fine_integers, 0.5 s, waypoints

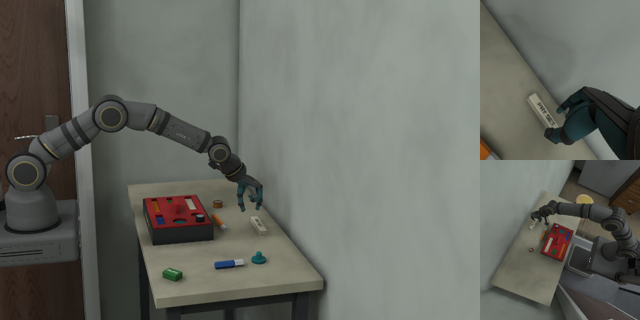R 674 2 72, -1 -3 -100, 99 15 -1, 20, tips 13 17 104, 12 62 106, 5 37 62. Base. Camera 223 -1632 703, 24 93 -28, 97 -24 1
67372,199,7182,20430,23696,-406,1969,1281,1712,10442,1246,6215,10560,507,3668,6193,0,0,0

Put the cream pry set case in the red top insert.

70266,789,5012,22512,21898,-43,1984,1206,1734,10446,1237,6158,10558,502,3690,6257,1,6,1
